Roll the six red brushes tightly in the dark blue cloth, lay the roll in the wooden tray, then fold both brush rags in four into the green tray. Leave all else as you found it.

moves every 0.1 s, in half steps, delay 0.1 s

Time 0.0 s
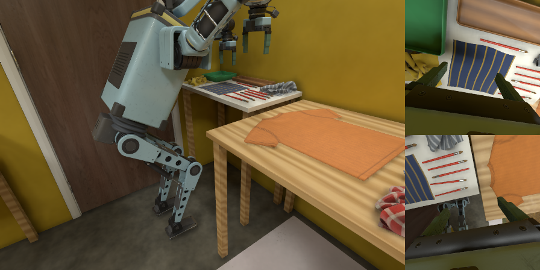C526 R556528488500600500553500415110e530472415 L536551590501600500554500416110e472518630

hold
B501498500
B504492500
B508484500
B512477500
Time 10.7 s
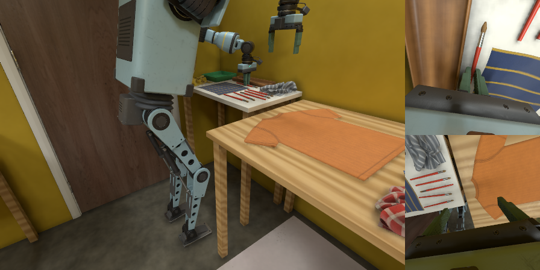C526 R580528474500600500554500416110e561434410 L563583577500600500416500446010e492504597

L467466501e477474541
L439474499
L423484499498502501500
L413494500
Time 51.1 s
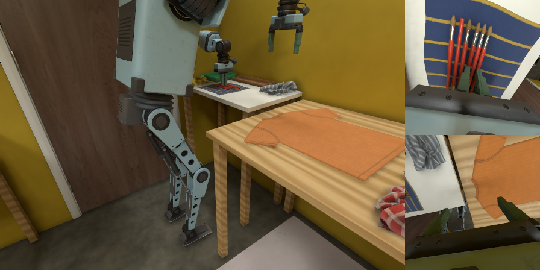C526 R580528474500600500554500416110e561434410 L528579573500600500415500447014e470500618

L498470501
L498474501
L500482500
L500490500
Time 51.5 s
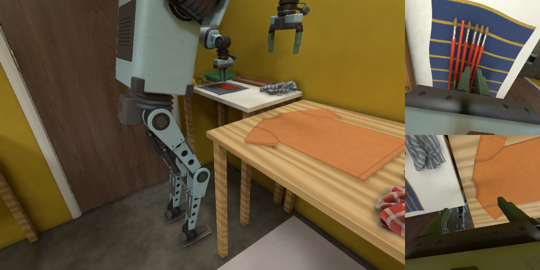C526 R580528474500600500554500416110e561434410 L528574573500600500415500447014e470498619

hold
hold
L502500499
L503500497 B500500502
L506500495500502500500 B500500505
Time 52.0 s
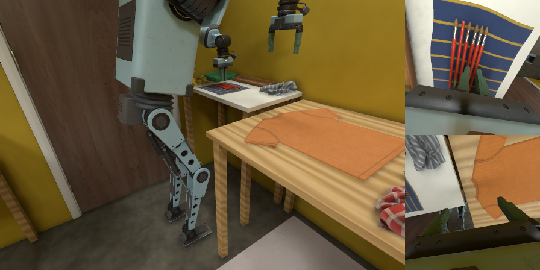C526 R580528474500600500554500416110e561434410 L528573573500600500415500447014e470497619

L509500492500504500500 B500500508
L512500490500504500500 B500500511
L514500488500504500500 B500499513
L515500487500506500500 B500499515
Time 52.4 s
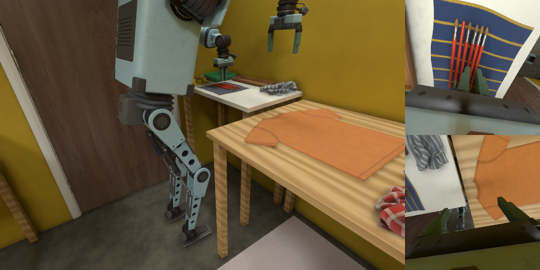C526 R580528478500600500556500417110e563434412 L528573573500600500415500447014e469498618

L517500486500506500500 B500499515
L518500485500506500500 B500500516
L517500486500506500500 B500500515
L514500488500506500500 B500499514
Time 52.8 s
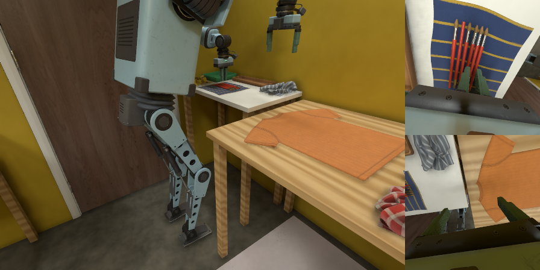C526 R581528483500600500560500420110e567434417 L528573573500600500415500447014e467498616

L512500490 B500499511
L511500491500504500500 B500500508
L506500495 B500500505
hold
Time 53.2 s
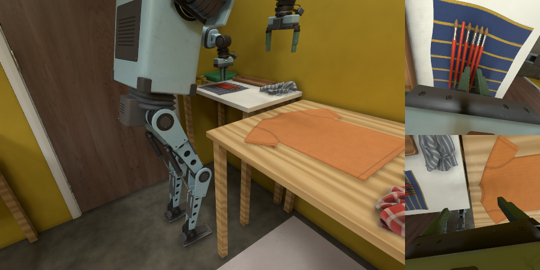C526 R581528487500600500563500422110e569434421 L528573572500600500415500447014e466498614

hold
hold
hold
hold
hold
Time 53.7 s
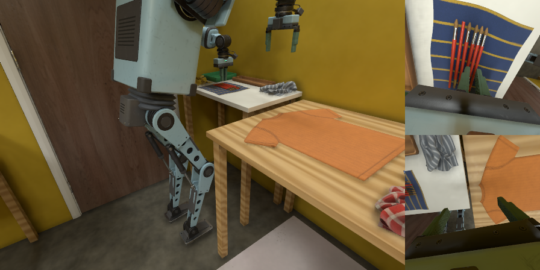C526 R581528487500600500563500422110e570434421 L528573573500600500415500447014e466499614

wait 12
Le506486500
Le514464501
Le520446499
Le523442496
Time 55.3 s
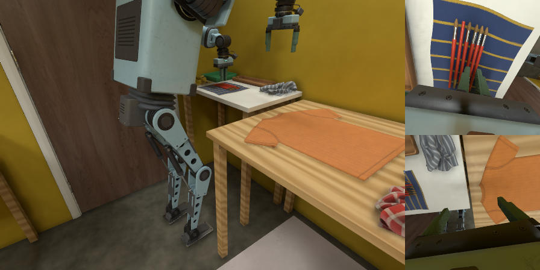C526 R581528487500600500563500422110e570434421 L528573573500600500415500447014e467495614

Le525440492
Le527442488
Le526442484
Le526444481
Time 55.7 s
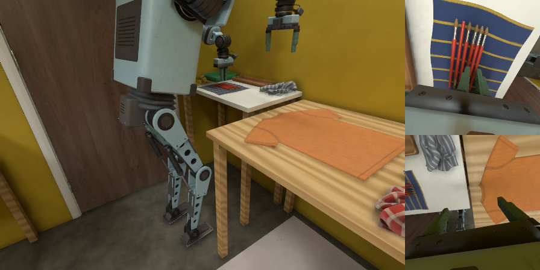C526 R581528487500600500563500422110e570434421 L528573573500600500415500447014e473482613

Le528444477
Le523456478
hold
hold
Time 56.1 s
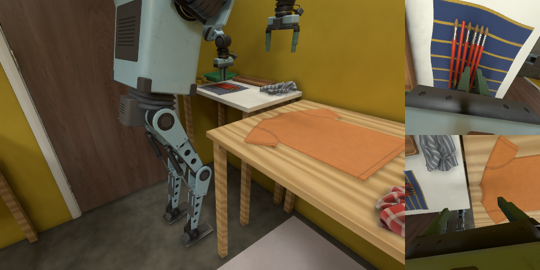C526 R581528487500600500563500422110e570434421 L528573573500600500415500447014e478471608

hold
L507500518500500500503e491512511
L514502535500500500506e481526518
L519506557
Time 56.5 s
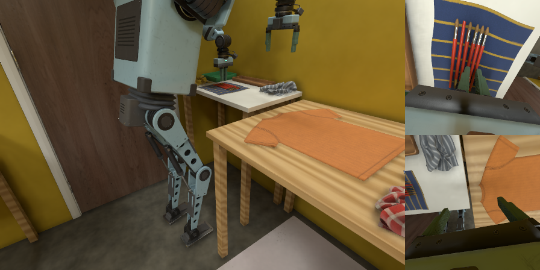C526 R581528487500600500563500422110e570435421 L529573575500600500415500447020e476473610

L528506573500500500505
L530508579
L529506575
L523504562
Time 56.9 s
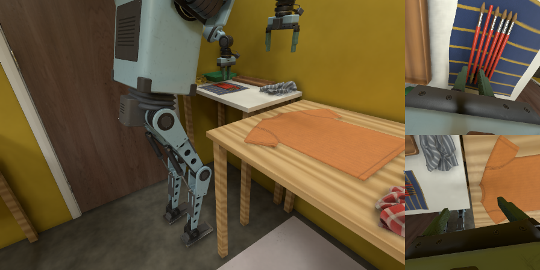C526 R581528487500600500563500422110e570434421 L534574589499600500415499447025e474477612

L516502544
L509502524e502500499
hold
hold
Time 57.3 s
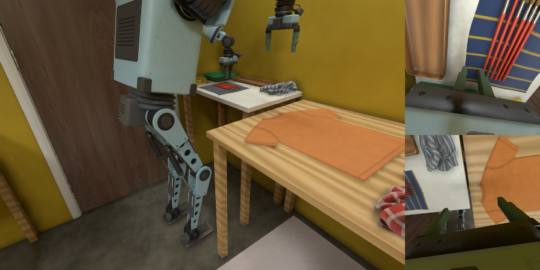C526 R581528487500600500563500422110e570434421 L538575599499600500415499447025e474479612

hold
hold
R502500499
R503498495
R509496489502502499500
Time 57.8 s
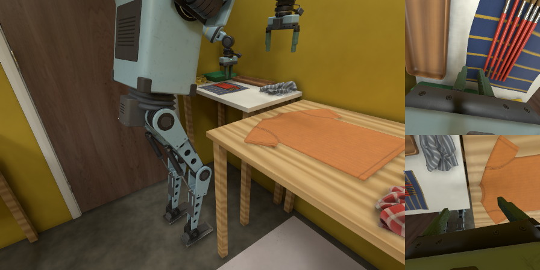C526 R581528487500600500563500422110e569435420 L538575599500600500415500447025e474479612

R513496484
R516496479500502497500e492500478
R519494473500502497500e488500473
R521492469503502497500e487508466
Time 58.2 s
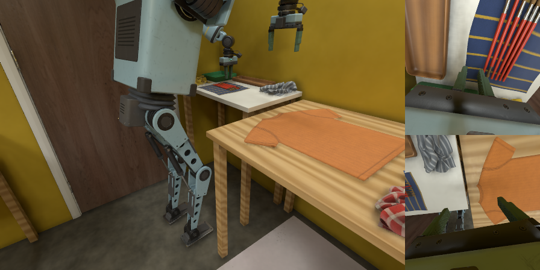C526 R584527484502600501562500421110e568435417 L538575599500600500415500447025e474479612

R522496464502504499500e487512459
R523496459503504497500e484512459
R522500458
R519500458504502499500 L500498500
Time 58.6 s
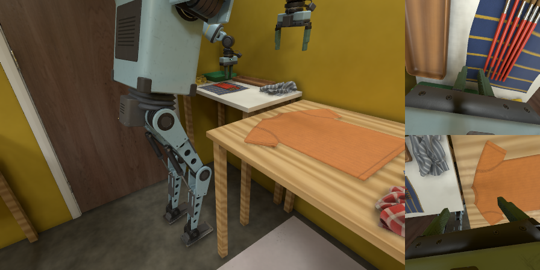C526 R589526476503600502560500420110e565437408 L538575599500600500415499447025e474479612

R517504457
R512508458504500502500
R508514462507498502500
R506520466508496504500e486550455
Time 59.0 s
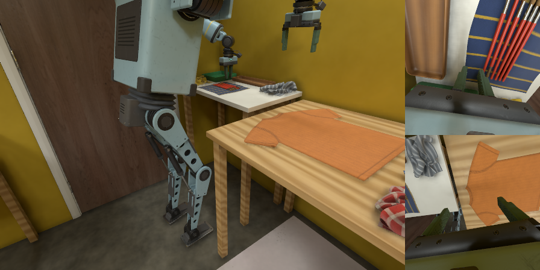C526 R592527466503600506559503419110e561444397 L538574599500600500415500447025e474479612

R501524473507492505500e489556459
R496530483507490505500e493560467
R492534491508488506500e497564474
R488534502508484506500e499570477
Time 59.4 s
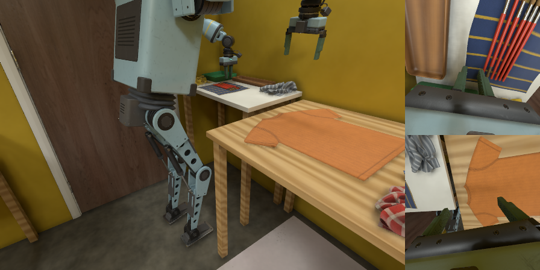C526 R592533460498599513564511424110e558460387 L538575599500600500415499447025e474479612

R485536513509482505500e503576485
R481538524511478507500e507574496
R479538534509474505500e515570506
R478536542507470505500e520572517
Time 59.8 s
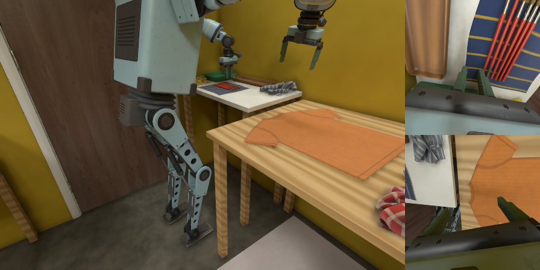C526 R589541463491598519574520435110e560476385 L538575599500600500415500447025e474479612

R477528551508468504500e523566525
R475526555507466502500e527558532
R472522557506464500500e529548538
R473516562506462498500e531542547
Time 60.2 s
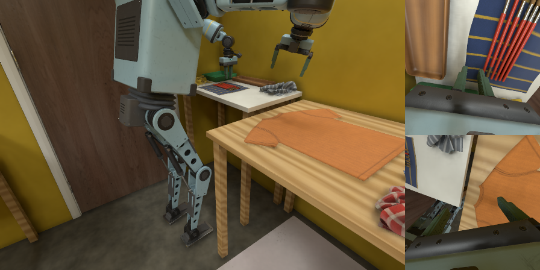C526 R583548475483596521587524457110e566489393 L538575599499600500415499447025e474479612

R473512564505460496500e532536551
R475510563503460495500e533528555
R476504559502460493500e533520558
R478502555501460492500e532512560
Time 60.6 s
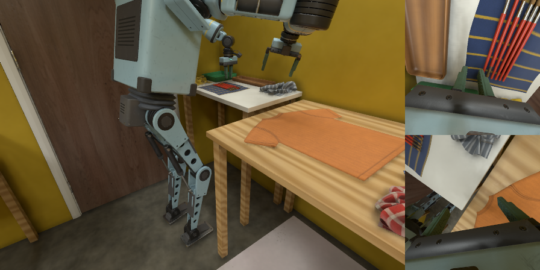C526 R578551487480596519596523482110e572495402 L538574599500600500415500447025e474479612

R480498551499462490500e529504559
R483496545498464488500e528496558
R485494541497464487500e526492559
R488492539497466487500e523488556
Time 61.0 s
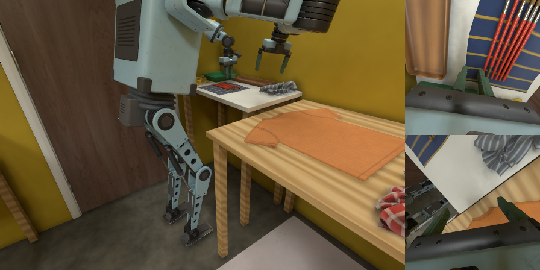C526 R574550498482598513598516511110e579496415 L538574599500600500415500447025e474479612

R491490533495468488500e520484551
R495492528494472487500e516484547
R495492525494476487500e513482544
R495492519495478488500e511482535
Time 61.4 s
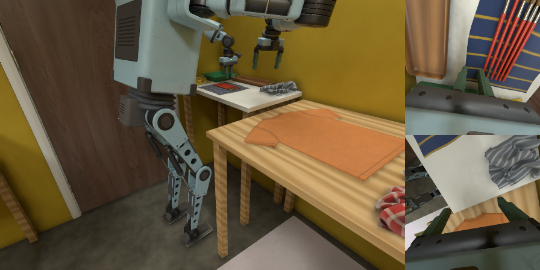C526 R572549506490599506593507535110e583493426 L538574599500600500415500447025e474479612

R499492517497482490500e509482529
R500494513496484493500e506484526
R501494510496488493500e505486522
R500496506496492495500e503492516
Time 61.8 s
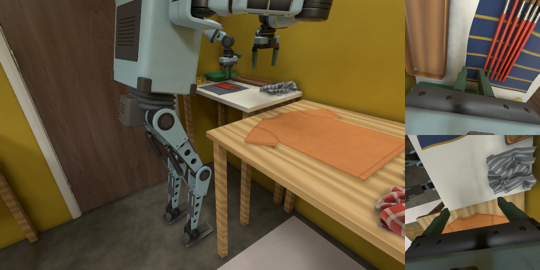C526 R571547510498600501587501549110e585488434 L538574599500600500415500447025e474479612

R500496506497494497500
hold
hold
hold
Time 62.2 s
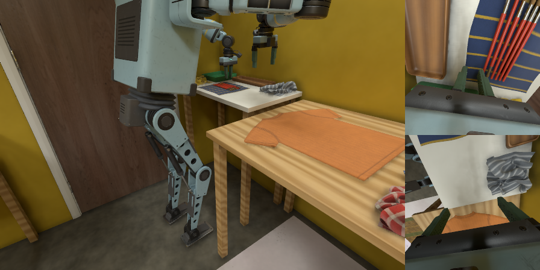C526 R571546511500600500585500552110e586488436 L538575599500600500415500447025e474479612

hold
R496508517500500500493
R490516537500500500480
R485522560
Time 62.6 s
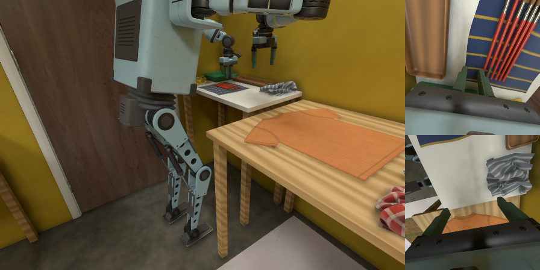C526 R571548514500600500585500552102e586488437 L538574599500600500415500447025e474479612

R481528574500500500482
R477530579e496514582
R479530580502500499487
R482530581
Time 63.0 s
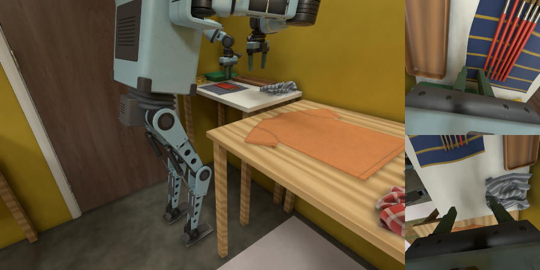C526 R566555532500600500585500552064e585493458 L538575599500600500415500447025e474479612

R479532580500500500487
R479532580
R479532580503500500486
R479530580
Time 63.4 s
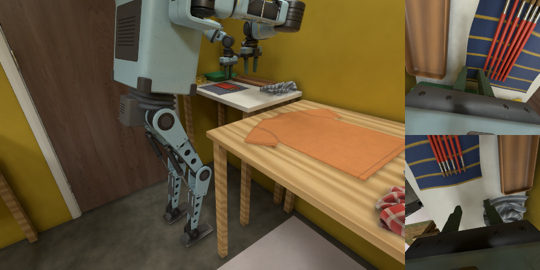C526 R562561548500600499585501553044e581496472 L538574599500600500415500447025e474479612

R477532579500500500491
R478538576e456512576
R478542570
R483538554
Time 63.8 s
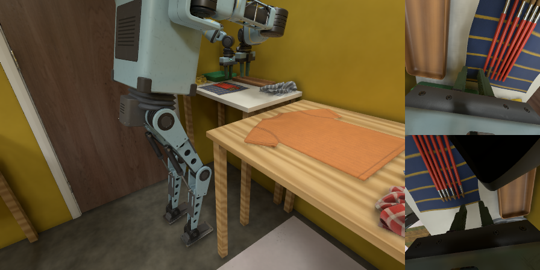C526 R558569565500600499585501553028e572500489 L538575599500600500415500447025e474479612

R487530534
R494518515
R498506504502500499497
hold
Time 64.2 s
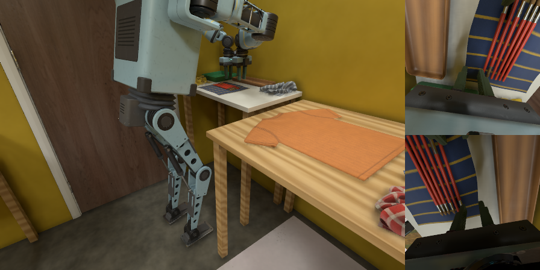C526 R555574571500600500585500553028e565503497 L538574599500600500415500447025e474479612

hold
hold
hold
R500508500 L501510502
R500518500 L501520502
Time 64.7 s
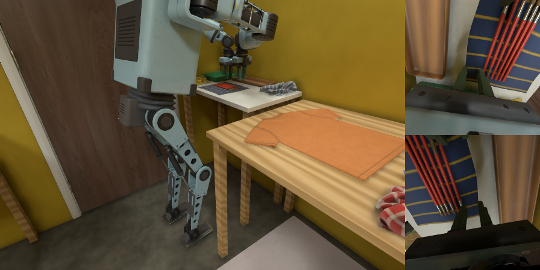C526 R555575571500600500585500553025e565503497 L538575599500600500415500447025e474479612

R499530498 L503528500
R499532498 L504530502
R498526501 L503526500
R500516500 L501516502
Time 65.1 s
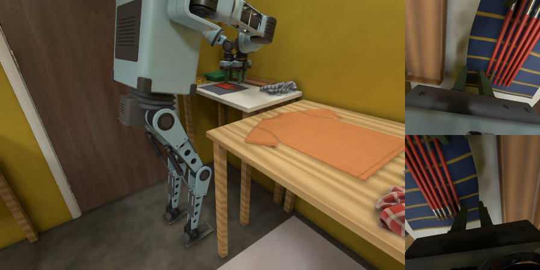C526 R555581571500600500585500553025e564506497 L538581599499600500415499447025e475483611

R500510500 L500510500
R500508500 L500508500
hold
hold
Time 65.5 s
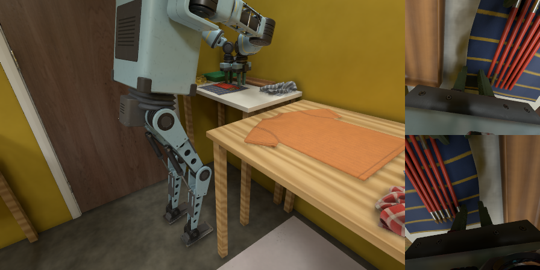C526 R555583571500600500585500553025e563508497 L538583599500600500415499447025e475485610

L500500500
hold
hold
R500502500 L500502500
hold
L500502500
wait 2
R500502500 L500504500
R500504500 L500506500
